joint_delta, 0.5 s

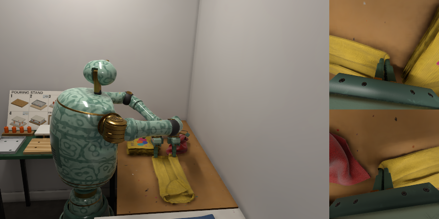R joints 91 4 -106 59 -121 98 45, 553 -62 40, -5 -17 -98, -33 -93 18, 3. L joints 92 12 -106 91 110 -74 78, 440 -21 41, -7 -18 -98, 34 92 -20, 4. Torso joints 301. Base. Camera -349 -1237 878, 53 78 -34, 84 -54 7

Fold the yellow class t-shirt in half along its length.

R493501502495501492499497 L495500499497496503497501 B500500500
